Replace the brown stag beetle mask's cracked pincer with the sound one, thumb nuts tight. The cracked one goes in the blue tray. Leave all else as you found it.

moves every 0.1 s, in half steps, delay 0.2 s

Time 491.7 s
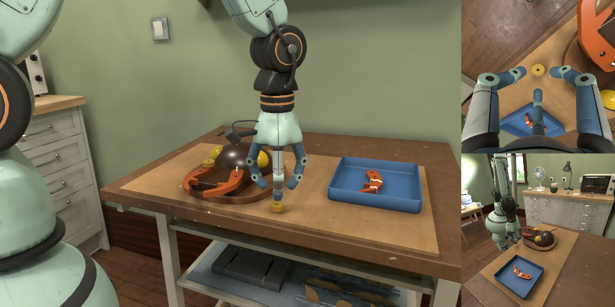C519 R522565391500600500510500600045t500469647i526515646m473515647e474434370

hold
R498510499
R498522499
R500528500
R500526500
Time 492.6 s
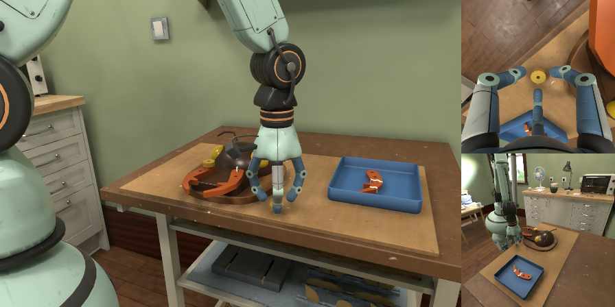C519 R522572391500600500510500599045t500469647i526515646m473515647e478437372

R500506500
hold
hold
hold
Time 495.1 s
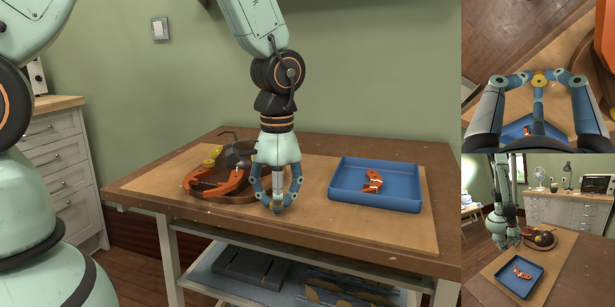C519 R522573391500600500510500599022t500483646i517510646m483510646e478438373

R492428509500474500500
R485438519500450500500t500512495i486491493m516491492
R478458531499424502500t500511495i487491493m515491492
R472478537499402502500t500512495i486491493
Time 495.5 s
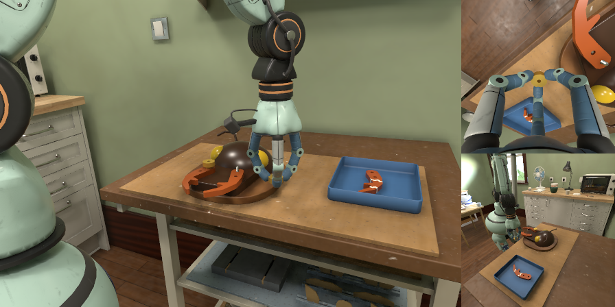C519 R521558392500600500502500600022t500483646i517511646m483510646e469430368

R470490540500394500500t500514493i484490491m517490490
R468494539500392500500t500515493i482489490m519489489
R468494539500392500500t500516492i481488489m520488488
R467494541502390501500
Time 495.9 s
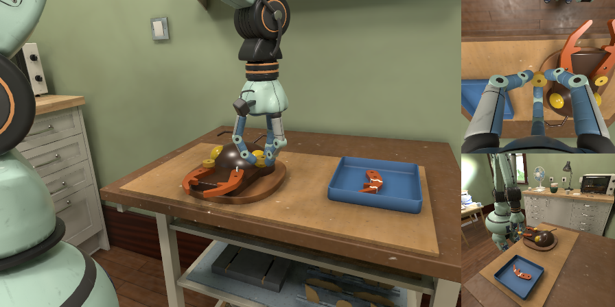C519 R516552398500600500447500585022t500483646i517510646m483510646e463428368

R467494541502390501500
R468496539500396500500
R474496533500410500500
R480496528502430501500
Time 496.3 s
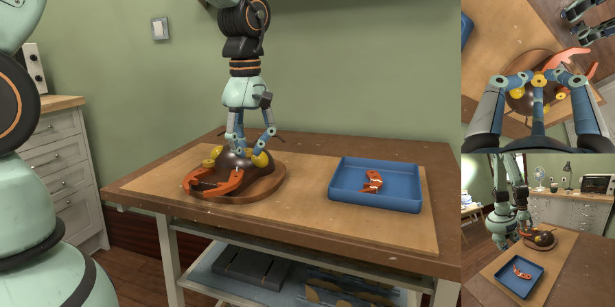C519 R508551408500600500400500508021t500483646i517510646m484509646e460427370

R488498514502458501500
hold
R500500500t500513493i484490491m517490490
Rt500511495i487492493m514492493
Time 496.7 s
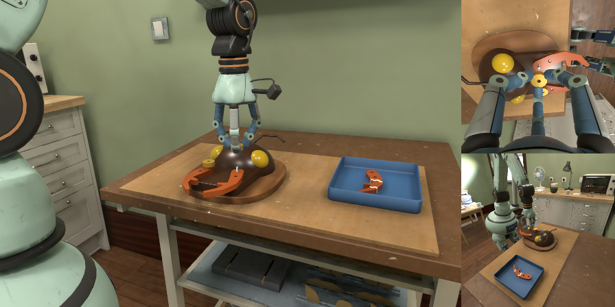C519 R504550414500600500409500458021t500483646i517510646m484509646e458427371

hold
hold
R500512500500496500500
R500524500500490500500
R500528500500490500500
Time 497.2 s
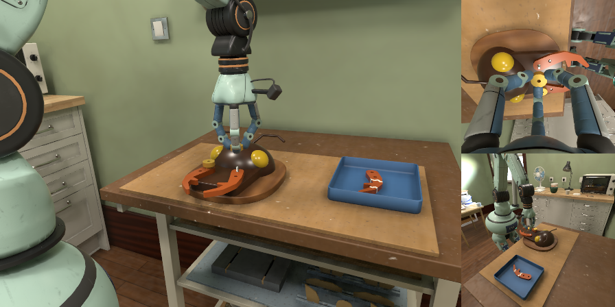C519 R503550414500600500410500456022t500482646i517510646m483509646e458427371

R500526500500494500500
R500520500
R500516500
R500512500
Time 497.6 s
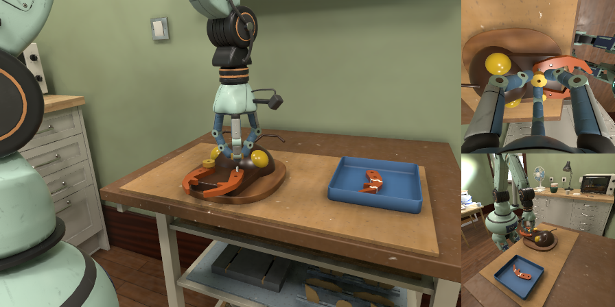C519 R503555414500600500413500451022t500482646i517510646m483509646e461429374

R500508500
R500508500
R500508500
R500508500
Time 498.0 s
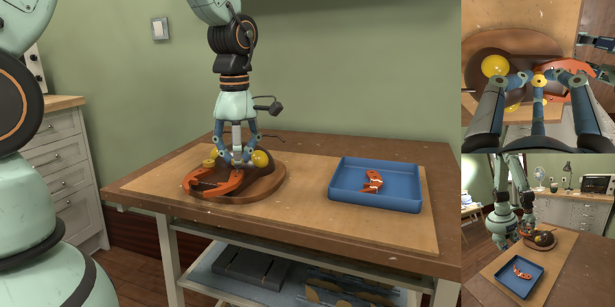C519 R503558414500600500413500451022t500482646i517510646m483509646e462430375

R500506500
R500506500
R500506500
hold
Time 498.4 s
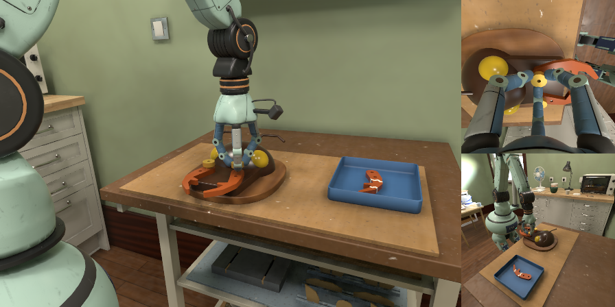C519 R503560414500600500413500451022t500483646i517510646m483509646e463431376

Rt500513494i485490491m516490491
Rt500514493i483489490m518489489
Rt500516492i481488489m520488488
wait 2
R500500500500546500500
R500500500500592500500
R501502498500608500500
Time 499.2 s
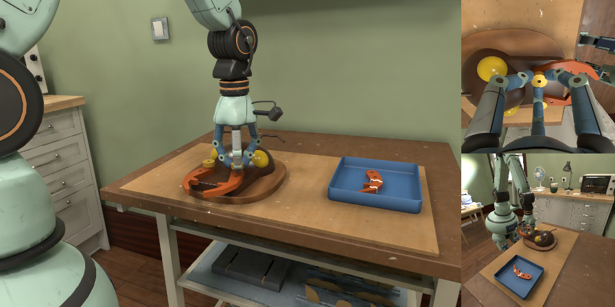C519 R503561414500600500413500451021t500483646i517510646m484510646e463431376

R501500498500610500500
R500500500500610500500
R500502500500612500500
R500500500500612500500
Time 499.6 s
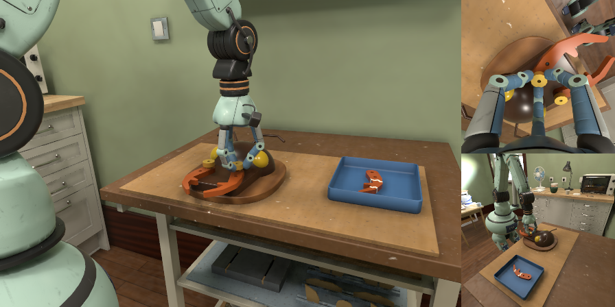C519 R503561413500600500403500523021t500483646i518510646m484510646e463431376

R500500500499612502500
R498502499499610502500
R498500499500610500500
R498500499500610500500
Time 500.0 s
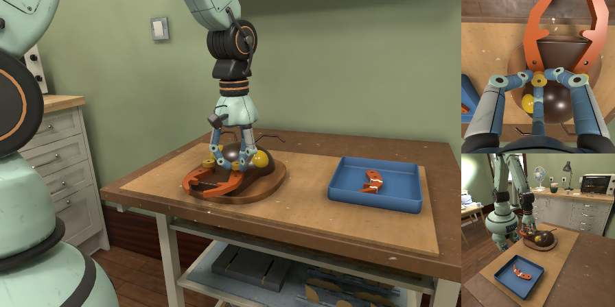C519 R503561413500600500452500588021t500483646i518509646m484510646e463431376

R497502501500610500500i480490489m518487489
R499500502500612500500
R499500502500612500500
R499502502500608500500
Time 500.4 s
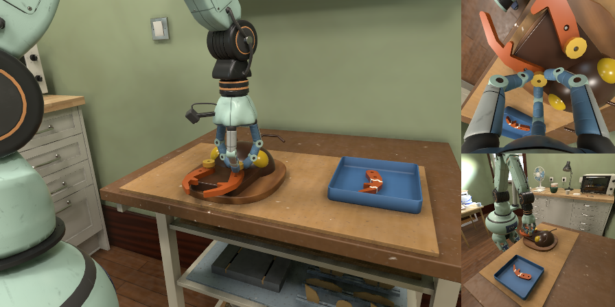C519 R503561413500600500522500597021t500483646i518509646m484510646e463431376

R499500502500612500500
R499500502500612500500
R499502502500612500500
R499500502500608500500
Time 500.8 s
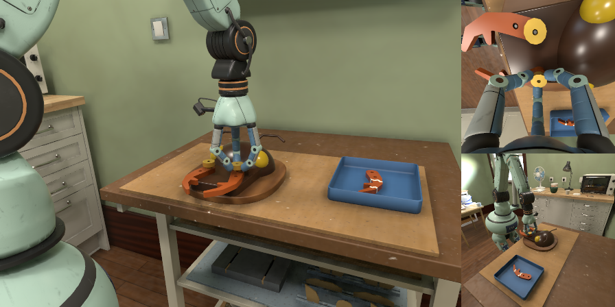C519 R503561413500600500592500539021t500483646i517510646m483509646e463431376

R501500503500610500500
R501502503500610500500i482488489m520488488
R501500503501612498500
R501500503501610498500
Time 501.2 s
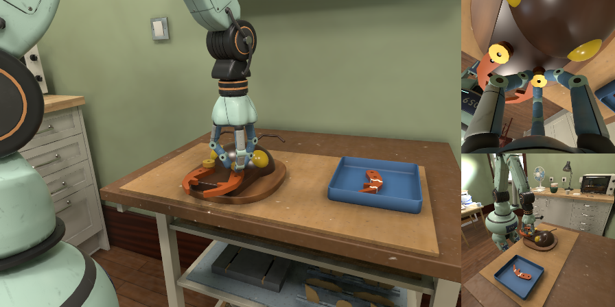C519 R503561413500600500591500459021t500483646i516511646m483509646e463431377

R501502503500612500500
R502502501500608500500
R502500501500610500500
R502500501500612500500
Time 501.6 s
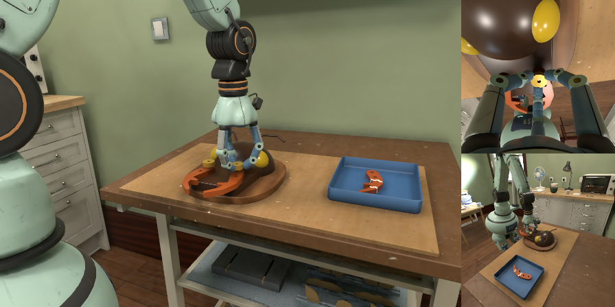C519 R503561414500600500530500405021t500483646i517510646m483509646e463431377

R502502501500602500500
R502500501500564500500
hold
hold
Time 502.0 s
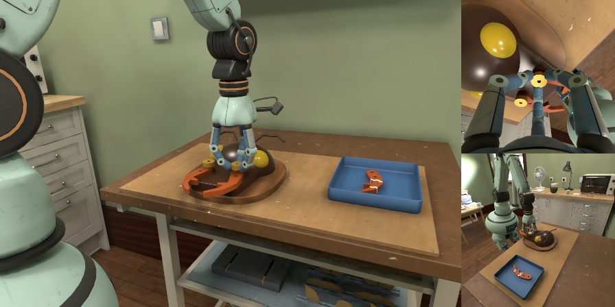C519 R503561414500600500452500412021t500483646i517510646m483509646e463431377

hold
Rt500508497i490494495m511494495
Rt500501500i499500500m501500500
R499502502500496500500t500498500i502501500m498501500
R500502500500486500500t500496500i503502500m497502500
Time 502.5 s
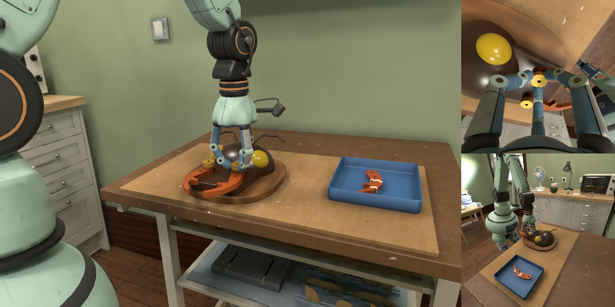C519 R503561414500600500443500418022t500483646i517510646m483510647e463431377

R500502500500450500500t500491500i506503500m494503500
R498500499500412500500i507503500m494503500
R498500499500396500500i503501500m496502500
R499500497500392500500
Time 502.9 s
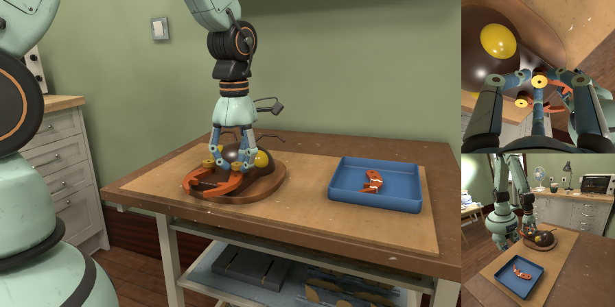C519 R503561414500600500467500405033t500476647i522513646m479512647e463431377

R501500498500390500500
R500498500500392500500
R500498500500390500500
R500500500500392500500
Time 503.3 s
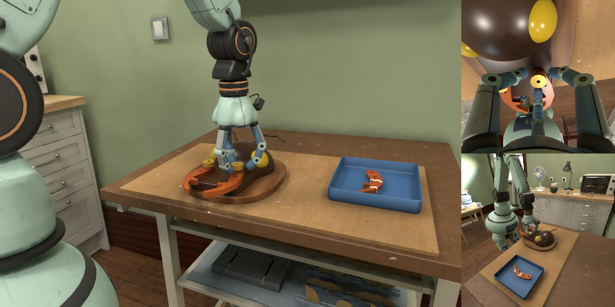C519 R503561414500600500547500412039t500473647i524514646m476514647e463431377

R501500498500392500500
R500500500500390500500
R500500500500392500500
R500500500500390500500
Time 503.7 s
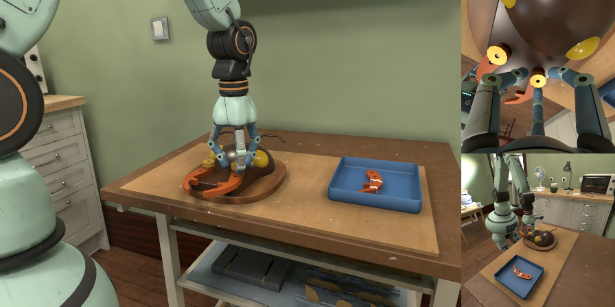C519 R503561413500600500597500474039t500473647i524514646m476514647e463431376

R500500500500390500500
R500500500500392500500
R500500500500392500500
R500500500499394502500
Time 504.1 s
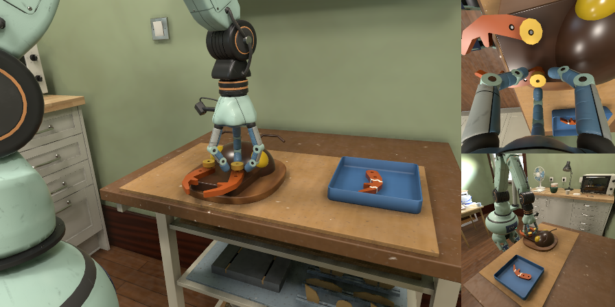C519 R503561413500600500584500554039t500473647i524514646m476514647e463431376

R500498500499392502500
R500500500500390500500
R500500500501390498500
R500500500500390500500
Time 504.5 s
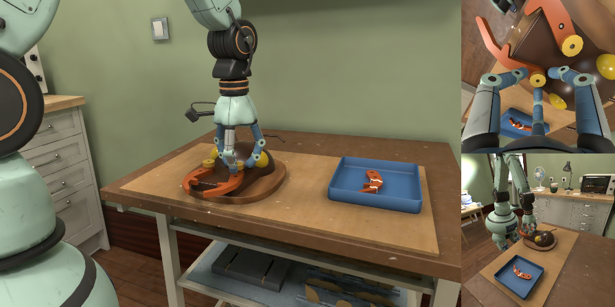C519 R503561413500600500518500598039t500473647i524514646m476514647e463431376

R500500500500390500500
R500500500500392500500
R500498500500390500500
R500498500500392500500
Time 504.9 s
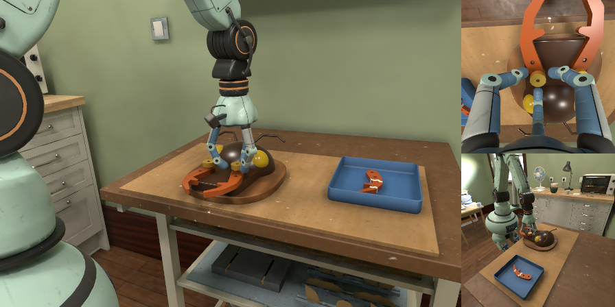C519 R503561413500600500440500580039t500473647i524514646m476514647e463431376

R500500500500392500500
R500500500500398500500
R500500500500436500500
hold
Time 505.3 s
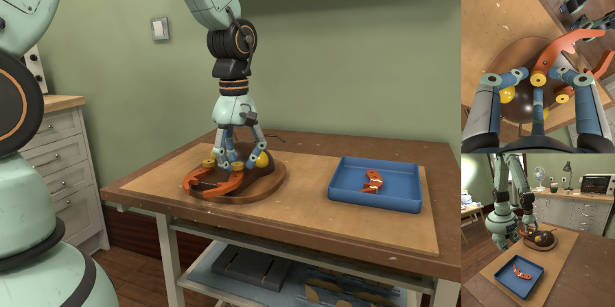C519 R503560413500600500401500510039t500473647i524514646m476514647e463431376

hold
R500500500500500500500
hold
Rt500505500i497498501m505497500
hold
R500500500500502500500t500505500i496498500
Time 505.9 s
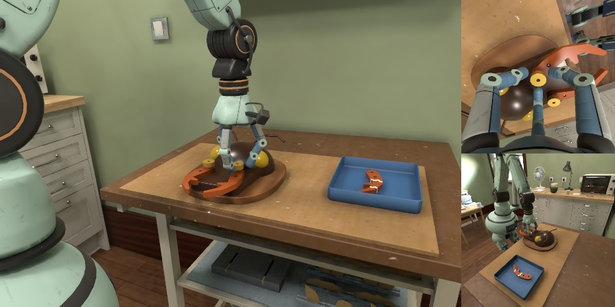C519 R503560413500600500400500492038t500473647i524514646m476514647e463431376

Rt500505500i495497500m505497500
R500500500500504500500t500505500i495497500m505497500
R500500500500508500500t500505500i496497500m505497500
R500500500500514500500t500501499i499499499m502499499
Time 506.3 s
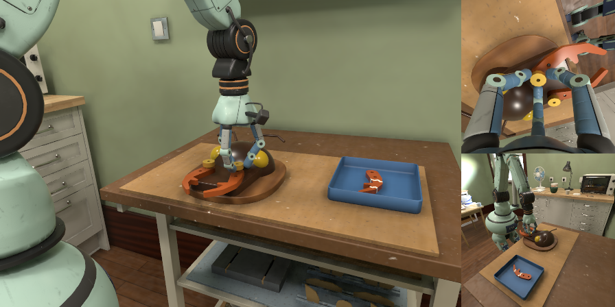C519 R503560413500600500400500493026t500479647i519511647m482510647e463431376

R500500500500532500500t500507497i491495496m509495496
R500502500500552500500t500513493i484491491m516490490
R500500500500578500500t500517492i478489488m520487487
R500500500500600500500
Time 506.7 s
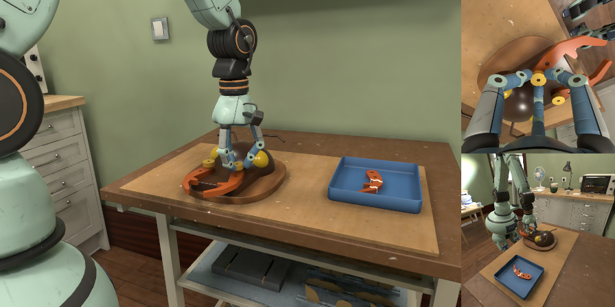C519 R503560414500600500400500507024t500480647i518510647m484510647e463431376

R500500500500610500500
R500500500500612500500t500516492
R500500500500614500500
R500500500500614500500
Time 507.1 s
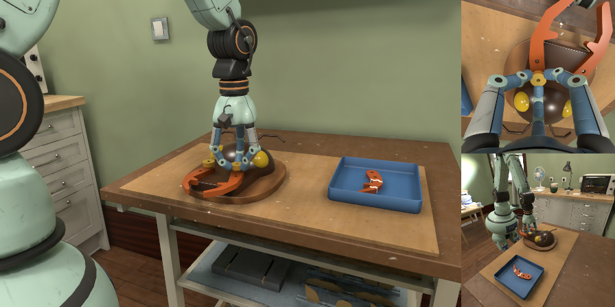C519 R503561413500600500435500576021t500481646i517509646m485509646e463431376

R500500500500612500500
R499500502500614500500
R499500502500614500500i479491488m518487488
R499500502500612500500
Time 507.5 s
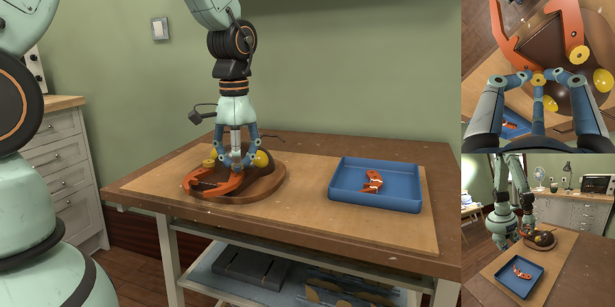C519 R503561413500600500515500599021t500481646i517509646m485509646e463431376

R499500502500612500500
R500498500500614500500i481490489
R500498500500612500500
R500500500500612500500
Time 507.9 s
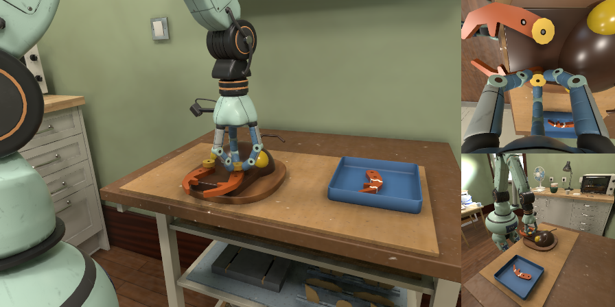C519 R503561413500600500585500553021t500481646i516510646m483508646e463431376

R500500500500612500500
R500498500500612500500
R500498500501614498500
R500500500501614498500
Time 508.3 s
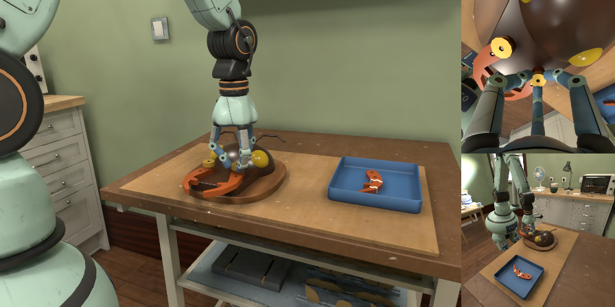C519 R503561413500600500596500472021t500481646i516510646m484509646e463431376

R499500502500612500500
R502498501500614500500
R500498500500614500500
R500500500500612500500
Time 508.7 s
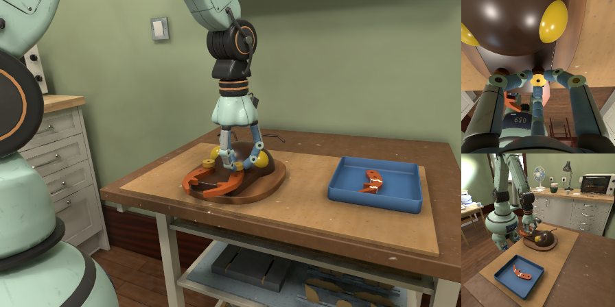C519 R503561413500600500541500409021t500482646i516510646m484509646e463431376

R500500500500612500500
R500498500498604499500
R500500500498564499500
R500500500500524500500
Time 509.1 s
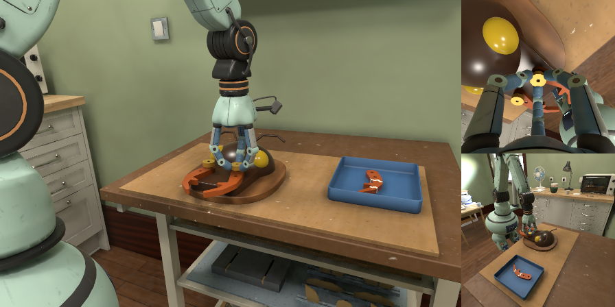C519 R503561413500600500460500409021t500482646i516510646m484509646e463431376

hold
hold
Rt500512495i486491493m516491492
R500498500500498500500t500504499i495497498m505497498
R500498500500494500500t500499500i501501500m499500500
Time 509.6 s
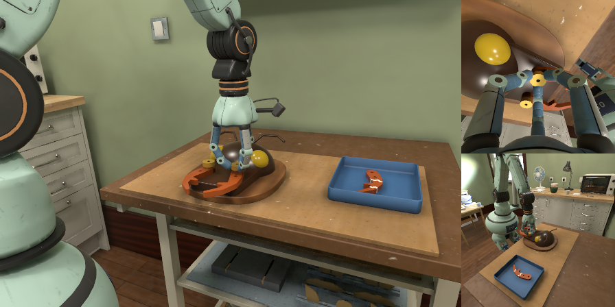C519 R503561413500600500443500418021t500482646i516510646m484509646e463431376

R500500500500486500500t500497500i502502500m497501500
R500500500500450500500t500495499i504502499m496502499
R500500500500412500500t500493500i506503500m494504500
R500500500500396500500
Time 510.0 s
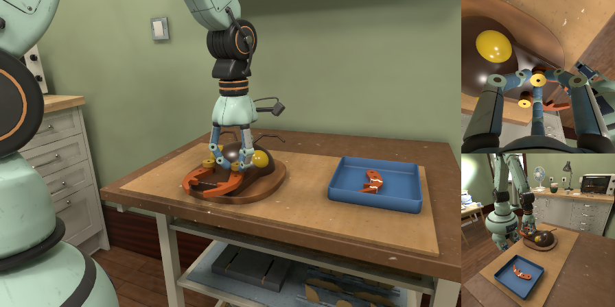C519 R503561413500600500451500413026t500479647i518512646m481510647e463431376

R500500500500392500500t500497500m497503500
R500500500500390500500i501500500
R500500500500390500500
R500500500500390500500
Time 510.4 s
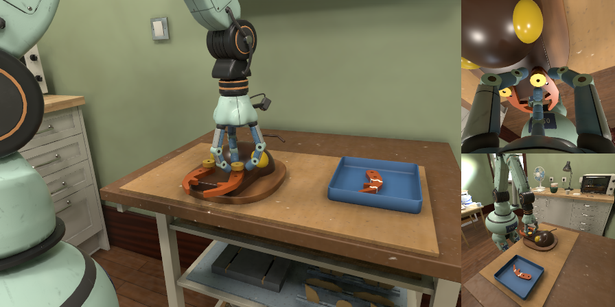C519 R503561413500600500527500404038t500473646i523514646m476513647e463431376

R500500500500390500500
R500500500500392500500
R500500500500390500500
R500500500499390502500
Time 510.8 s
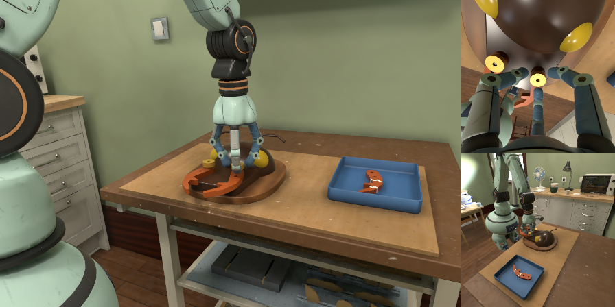C519 R503561413501600500589499455038t500473646i523514646m476514646e463431376

R500500500499390502500
R500500500500390500500
R500500500500390500500
R500500500500390500500
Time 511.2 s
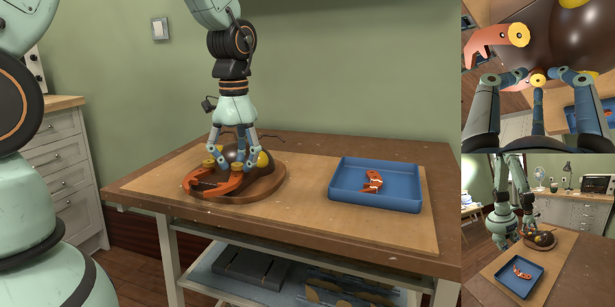C519 R503561413500600500594500534038t500473646i523514646m476514646e463431376

R500500500500390500500
R500500500500392500500
R500500500499392502500
R500500500499390502500
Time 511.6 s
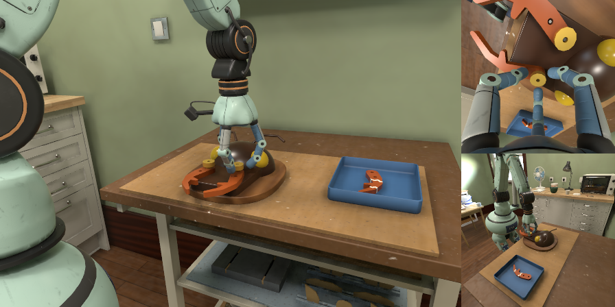C519 R503561413500600500538500593038t500473646i523514646m476514646e463431376

R502500501500392500500
R500500500500390500500
R500500500500390500500
R500500500500390500500
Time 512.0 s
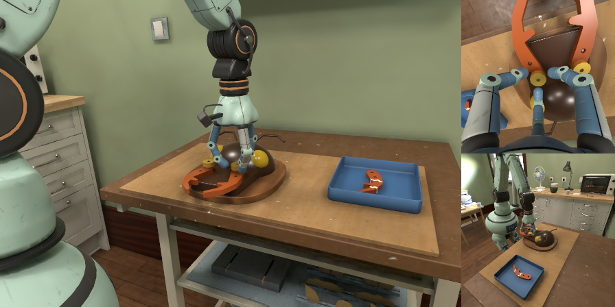C519 R503561413500600500458500591038t500473646i523514646m476514646e463431376

R500500500500392500500
R500500500500392500500
R500500500500398500500
R500500500500438500500
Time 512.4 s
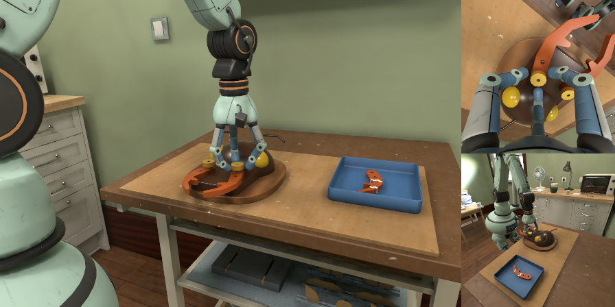C519 R503561413500600500405500530038t500473646i523514646m476514646e463431376

R500500500500476500500
hold
hold
Rt500504500i496498500m504498500
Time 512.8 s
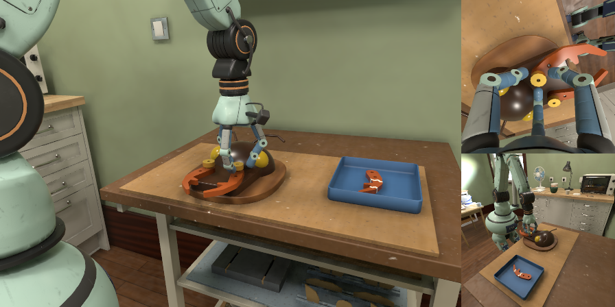C519 R503561413500600499400500492038t500473646i523514646m476514646e463431376

hold
R500500500500502500500t500504500i496498500m504498500
R500500500500504500500t500504500i496498500m504498500
R500500500500508500500t500504500i496498500m504498500
R500500500500516500500t500504500i496498500m504498500
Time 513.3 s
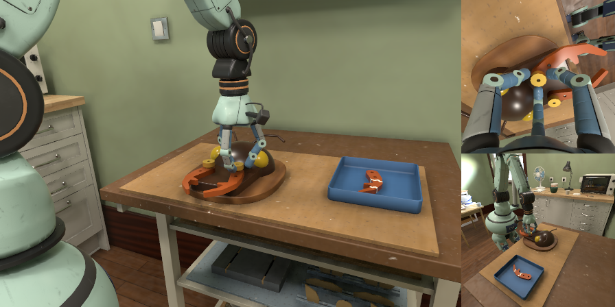C519 R503561413500600499400500493031t500477646i520512646m480512646e463431376

R500500500500532500500t500504500i501500500m504497500
R500500500500550500500t500503499i495497498m504497498
R500502500500578500500t500508496i487493494m511493494
R500502500500600500500t500510495i484491492m513491492
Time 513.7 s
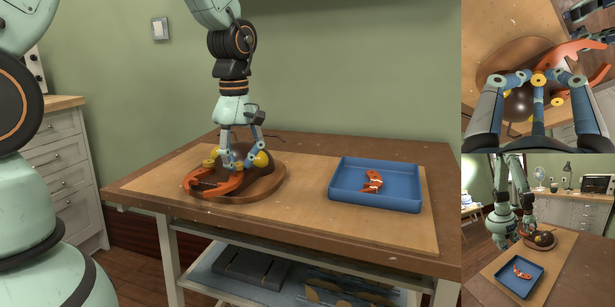C519 R503561413500600499400500506025t500480647i518510647m483511647e463431376

R500500500500610500500t500511494i484492491m513491492
R500500500500612500500t500512494i482491490m515490491
R500500500500614500500t500514493i481491489m517490490
R500498500500614500500i480490489m517489490
